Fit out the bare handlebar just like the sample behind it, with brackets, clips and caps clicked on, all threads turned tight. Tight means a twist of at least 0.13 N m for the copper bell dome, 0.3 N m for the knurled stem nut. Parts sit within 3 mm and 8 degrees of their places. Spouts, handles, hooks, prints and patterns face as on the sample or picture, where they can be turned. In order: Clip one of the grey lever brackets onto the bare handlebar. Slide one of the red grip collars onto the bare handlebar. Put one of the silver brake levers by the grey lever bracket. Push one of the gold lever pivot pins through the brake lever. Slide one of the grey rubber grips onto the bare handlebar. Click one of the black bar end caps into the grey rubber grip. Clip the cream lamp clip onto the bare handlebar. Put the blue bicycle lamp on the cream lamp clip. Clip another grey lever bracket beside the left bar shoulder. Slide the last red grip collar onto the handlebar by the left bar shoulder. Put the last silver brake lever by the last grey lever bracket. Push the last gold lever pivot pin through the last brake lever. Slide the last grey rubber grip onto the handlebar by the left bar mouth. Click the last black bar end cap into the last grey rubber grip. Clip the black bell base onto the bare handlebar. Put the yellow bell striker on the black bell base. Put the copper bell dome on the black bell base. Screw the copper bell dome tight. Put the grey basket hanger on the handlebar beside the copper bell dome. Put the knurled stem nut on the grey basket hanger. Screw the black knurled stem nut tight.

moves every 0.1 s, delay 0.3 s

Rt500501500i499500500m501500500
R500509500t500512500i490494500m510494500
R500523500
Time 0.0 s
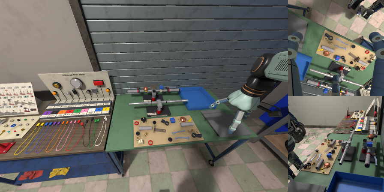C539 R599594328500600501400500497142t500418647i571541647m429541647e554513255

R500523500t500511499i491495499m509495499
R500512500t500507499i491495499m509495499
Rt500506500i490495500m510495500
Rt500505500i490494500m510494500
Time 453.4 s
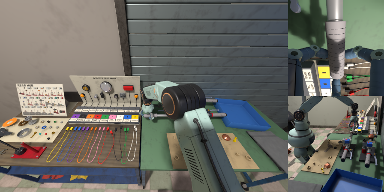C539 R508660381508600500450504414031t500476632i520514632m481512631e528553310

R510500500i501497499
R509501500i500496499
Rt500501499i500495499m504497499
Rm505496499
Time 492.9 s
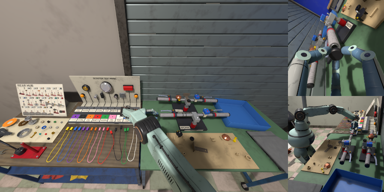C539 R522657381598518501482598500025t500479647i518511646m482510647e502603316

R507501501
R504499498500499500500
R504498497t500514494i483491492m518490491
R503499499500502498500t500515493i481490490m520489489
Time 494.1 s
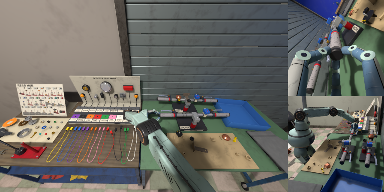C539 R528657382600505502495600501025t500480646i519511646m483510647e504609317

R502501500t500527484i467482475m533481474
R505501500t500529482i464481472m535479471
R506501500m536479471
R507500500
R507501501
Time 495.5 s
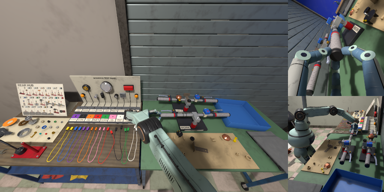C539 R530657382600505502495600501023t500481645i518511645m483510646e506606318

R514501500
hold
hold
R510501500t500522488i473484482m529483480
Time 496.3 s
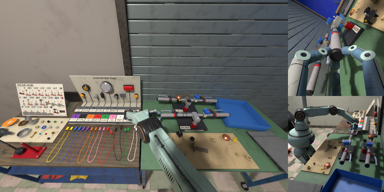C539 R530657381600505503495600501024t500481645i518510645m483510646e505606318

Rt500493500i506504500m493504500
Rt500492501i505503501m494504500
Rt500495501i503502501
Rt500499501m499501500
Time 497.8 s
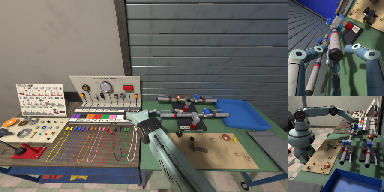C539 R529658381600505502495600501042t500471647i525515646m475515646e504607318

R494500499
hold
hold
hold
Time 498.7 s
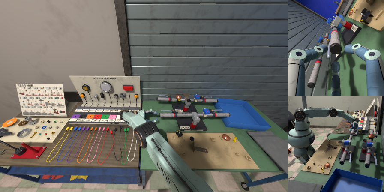C539 R522657381600505502495600501042t500471647i525515646m475515646e501613315

Rt500465496i534520496m466519496
Rt500478496
Rt500488497i509505497m491505497
hold
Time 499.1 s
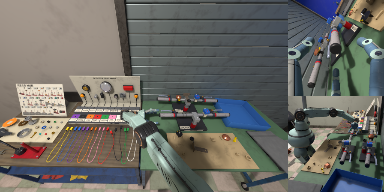C539 R522657381600505502495600501116t500434650i557533651m443533650e501613315

hold
Rt500501500
R504498498505501503500t500514500i490494500m511494500
R511496492515501507500
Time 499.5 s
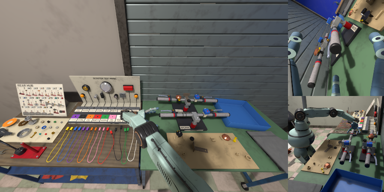C539 R522657381600505502495600501142t500417646i570541647m429541647e501613315

R515494487522502510500t500511500i490494500m510495500
R515493486524504512500t500507500i491495500m509495500
R513494487524505512500t500505500i490494500m510494500
R512495489524506512500t500505500i491494500m509494500
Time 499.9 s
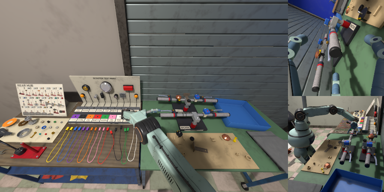C539 R525656379599511503489598516125t500430647i561536647m439535647e502605316

R512495490524507512500t500506500i491495500m509494500
R511495491524508512500t500507500i490495500m510494500
R511495491523509512500t500508500i490495500m510495500
R511495491523510512500t500508500i490494499m510495498
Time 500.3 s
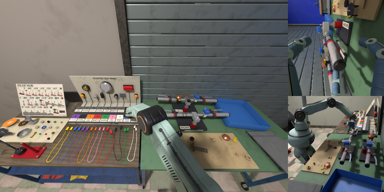C539 R530655374597525502477586546106t500436647i552530647m448530647e506584316

R510495491522511512500t500509500i490494494m510494493
R509496492522511512500t500508500i490494490m510494490
R510496492521512511500t500508500i489494487m511494488
R510496492521514511500t500511493i491494491m510494492
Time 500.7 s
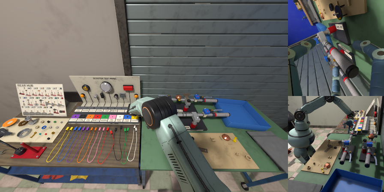C539 R536653369590543502472555579080t500446647i539523646m461523646e511569313

R510496492521515512500t500512490i491494495m509495495
R510496492520515512500t500512488i491495499m508495499
R510496492519516512500t500512491i495497499m505497499
R509497493518516511500t500509495i495497500m505497500
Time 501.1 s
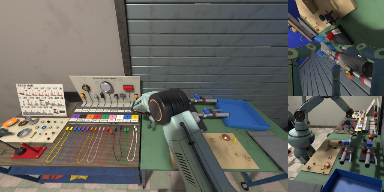C539 R539652366582557502482522596052t500459643i526515633m474515634e517557310

R509497493517517511500t500507498i496498500m504498500
R510498492517518511500t500505500i496498500
R511499492517519511500t500504500m502499500
R511499493515519511500t500507500
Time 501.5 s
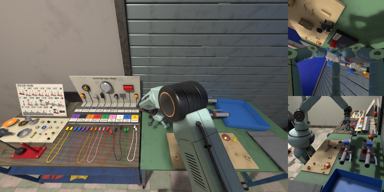C539 R543651363573568502501496600033t500471633i520511633m481511633e524547305

R511500494515520512500t500504498i496498497m504498497
R510501494514520512500t500504500i499500500m501500500
R511502494513521511500t500502498i495497497m505497497
R512503494512522511500t500501501i502501501m499501501
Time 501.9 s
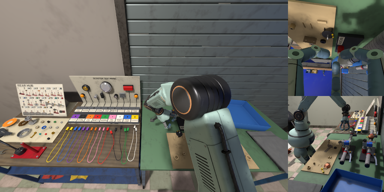C539 R548650360560580502535472589023t500479633i516509633m484510633e531540301

R511505495511522511500i502501501
R511505496510522511500
R511506495509522511500
R512507496509523511500
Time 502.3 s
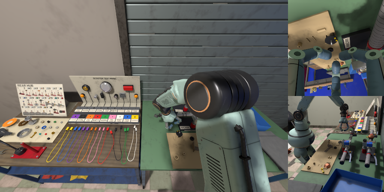C539 R552652357545589501566465566018t500481632i514508631m486508631e538535297

R512508497508524511500
R511509497507524511500
R511510497505524511500
R512511497504524511500
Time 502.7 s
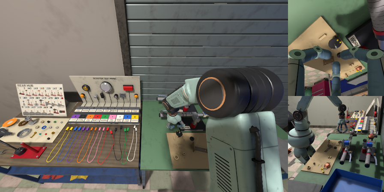C539 R557655355531595501589471535021t500481633i516509632m485509632e544532295

R513512497504525511500
R514514497503525511500
R513516497502522509500
R511518498501517507500
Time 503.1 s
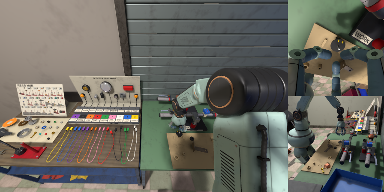C539 R561659354517599500599483503021t500481633i516509632m485509632e550532296

R507516498500511505500
hold
R500502500500501501500
hold
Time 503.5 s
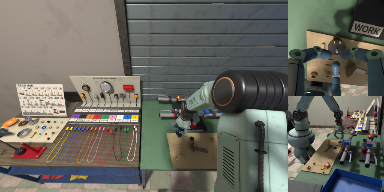C539 R566667353502600500595498468021t500481633i516509632m485509632e556535299

R500500500
R500505499
R501514499500499500500
R501519500500498500500
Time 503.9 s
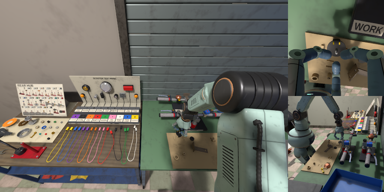C539 R566668353500600500594500465021t500481633i516509632m485509632e558537300

R500518500
R500512500
R500505499
hold
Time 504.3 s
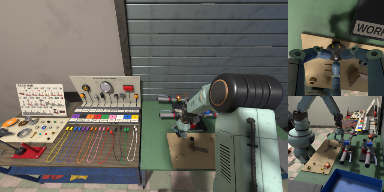C539 R567673353500600500594500467021t500481633i516509632m485509632e558539303

hold
hold
hold
Rt500505500i496498500m504497500
hold
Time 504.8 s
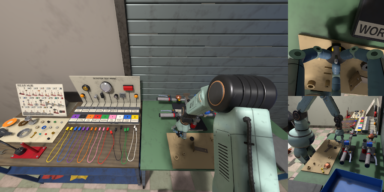C539 R567676352500600500594500467021t500481633i516509632m485509632e558541304

Rt500505500i496497500
Rt500504500i496497500m504497500
Rt500504500i496497500m504498500
Rt500504500i496498500m504498500
Rt500505500i496498500m504498500
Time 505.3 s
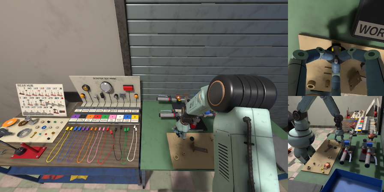C539 R567676352500600500594500467011t500487633i512507632m488507632e558541304

Rt500505500i498499500m502499500
Rt500501499i497499498m502499498
Rt500502496i495497495m505497495
R500500500t500504495i492495493m507495493
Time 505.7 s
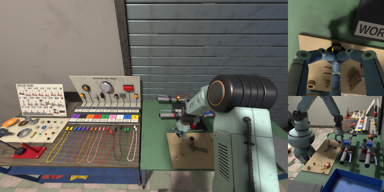C539 R567676352500600500594500467003t500491633i509505633m492505633e558541304

R500496500i493496495m507496495
R500492500t500504498i494497496
R500487500m506497496
R500485500
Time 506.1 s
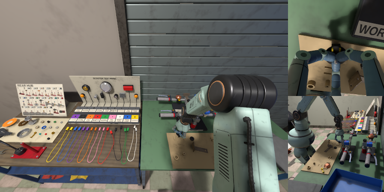C539 R567676352500600500594500467002t500491632i508504632m492504631e558541304

R500489500t500504497
hold
hold
hold
